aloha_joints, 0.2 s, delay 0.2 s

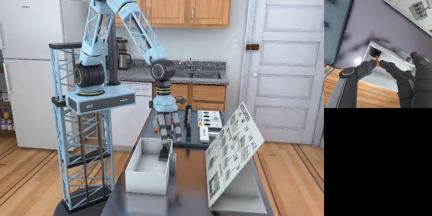R joints -1 25 11 117 -12 35 39, 645 98 1046, 9 -3 -100, 95 -30 9, 4, tips 0 -15 175, 30 96 176, 0 12 178, -30 95 177. Torso joints 579. Camera 1557 -573 1538, -77 55 -31, 58 81 1
[-0.025, 0.438, 0.193, 2.035, -0.218, 0.605, 0.680, 0.03, 0.000, -0.015, 0.175, 0.030, 0.096, 0.176, 0.000, 0.012, 0.178, -0.030, 0.095, 0.177, 0.579]

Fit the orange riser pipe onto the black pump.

[-0.027, 0.448, 0.191, 2.032, -0.219, 0.605, 0.681, 0.00, 0.000, -0.004, 0.170, 0.030, 0.095, 0.176, 0.000, -0.007, 0.169, -0.030, 0.095, 0.177, 0.579]
